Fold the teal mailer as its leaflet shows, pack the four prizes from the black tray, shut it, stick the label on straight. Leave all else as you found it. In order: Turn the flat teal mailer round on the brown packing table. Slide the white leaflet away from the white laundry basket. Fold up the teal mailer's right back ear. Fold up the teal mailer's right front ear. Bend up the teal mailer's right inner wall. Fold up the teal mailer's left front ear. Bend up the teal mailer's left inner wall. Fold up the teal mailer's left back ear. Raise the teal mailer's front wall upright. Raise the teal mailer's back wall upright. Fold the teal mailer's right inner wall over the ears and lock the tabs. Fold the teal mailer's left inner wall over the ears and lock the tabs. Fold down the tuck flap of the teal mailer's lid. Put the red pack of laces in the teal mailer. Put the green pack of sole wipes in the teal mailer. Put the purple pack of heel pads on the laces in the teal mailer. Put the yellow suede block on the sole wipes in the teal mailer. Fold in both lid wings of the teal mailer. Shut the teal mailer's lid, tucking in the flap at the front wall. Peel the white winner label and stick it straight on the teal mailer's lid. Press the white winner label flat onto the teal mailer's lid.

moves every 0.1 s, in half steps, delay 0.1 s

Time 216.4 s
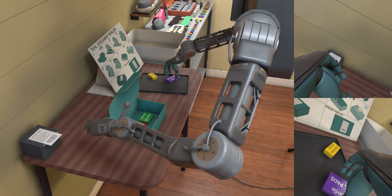C532 R531718651500600500436500577058t515511624i521583626m504583625r488584622e632636628 L450681496489550586599500513031t515476624i521430625m504430625r488430622e540633395

R499508502t500504500i500495500m500495500r500495500
Rt500504500i500495500m500495500r500495500
R503502499i500495500m500495500r500495500
Rt500504500i500494500m500495500r500495500
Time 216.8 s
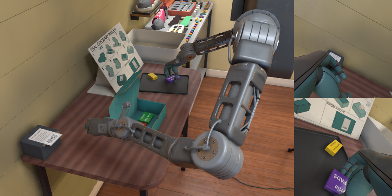C532 R531720651500600500436500577045t515517624i521577626m504576625r488577622e632637627 L450681496489550586599500513031t515476624i521430625m504430625r488430622e540633395

Rt500499500i500494500m501500500r500495500
Rt500503500i500498500m500499500r500495500
Rt500509499i500497499m500499499r500499500
Rt500515498i500495499m500496499r500499499
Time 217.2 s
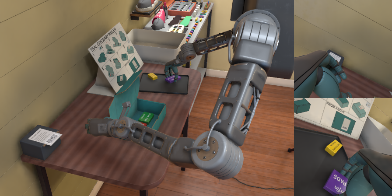C532 R531720651500600500436500577044t515516625i521574626m504574626r488572622e632637627 L450681496489550586599500513031t515476624i521430625m504430625r488430622e540633395

R501498498t500515497i500494498r500498499
R501476498t500515497i500492498m500495499
R499446497i500492499r500498500
R496420492500496500500e513454533
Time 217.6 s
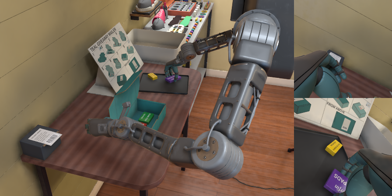C532 R531718651500600500436500577041t516518624i521574625m504574625r487573622e632636628 L450681496489550586599500513031t515476624i521430625m504430625r488430622e540633395

R491412474500490500500
R485432443500488500500
R478464411498488499500
R472484397498488499500
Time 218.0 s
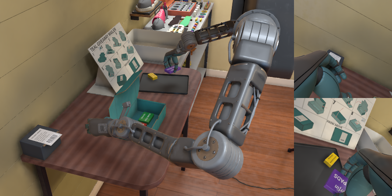C532 R529702645500600500432500573041t516518624i521574626m504574625r487573622e635629633 L450681496489550586599500513031t515476624i521430625m504430625r488430622e540633395

R472490397500488500500
R472492397500488500500e472540475
R472494395500486500500
R472494397500486500500
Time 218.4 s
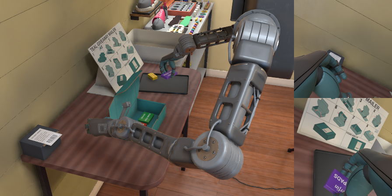C532 R523699622500600500426500567041t516518624i521574626m504574625r487573622e630637628 L450681496489550586599500513031t515476624i521430625m504430625r488430622e540633395

R472494397498488499500
R472494397498488499500
R472494397500488500500
R472496397500488500500e455540456
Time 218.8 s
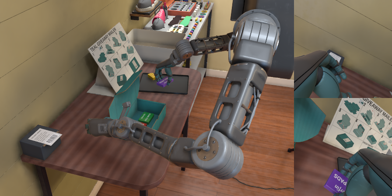C532 R516698600500600499420501559041t516518624i521574626m504574625r487573622e622647619 L450681496489550586599500513031t515476624i521430625m504430625r488430622e540633395

R469496398500488500500e449536455
R462500400499488502500e447534448
R458504401499488502500t499514498r501497499e442530444
R455506404498488499500
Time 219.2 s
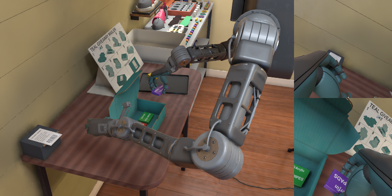C532 R509697577500600500415500552041t516518624i521574626m504574625r487573622e611655609 L450681496489550586599500513031t515476624i521430625m504430625r488430622e540634395

R452504405498488499500
R450506405500488500500
R451508403500486500500
R453506403499486502500
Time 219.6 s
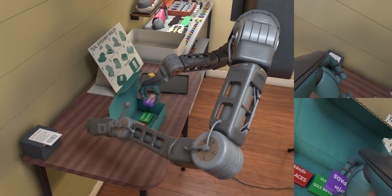C532 R498699556500600500410500544041t515518625i521574626m504573625r488573622e597660596 L450681496489550586599500513031t515476624i521430625m504430625r488430622e540634395

R454508408499488502500e441498441
R460524422e450496446
R466542443e463496453
R480562464
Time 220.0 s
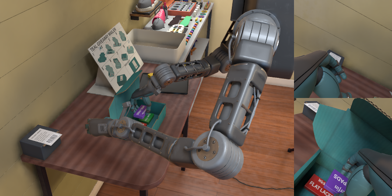C532 R488701537500600500407500536041t515518625i521574626m504573625r488573622e585660583 L450680496489550586599500513031t515476624i521430625m504430625r488430622e540633395

R489570482
R497556495
R500534500
R500516500
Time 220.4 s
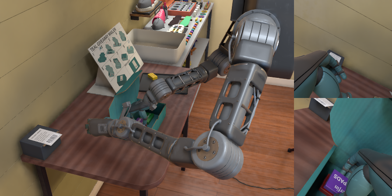C532 R484715532500600500407500536041t515518625i521574626m504573625r488573622e582660577 L450681496489550586599500513031t515476624i521430625m504430625r488430622e540633395

hold
hold
hold
Rt500507499i500496500m500498500r500499500
Rt500501500i500499500m500499500r500499500
